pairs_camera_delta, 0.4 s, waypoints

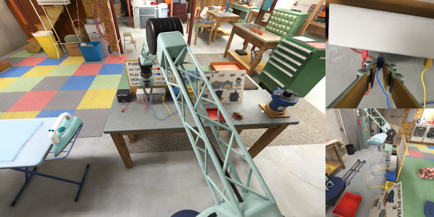R -127 -88 1176, 0 72 70, 100 -4 4, 16. Camera 824, 0 -72 -69

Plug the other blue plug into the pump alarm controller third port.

position x=-1 y=-7 z=+8 rotation rx=-0.1 ry=-0.1 rz=+0.0 grip=-16
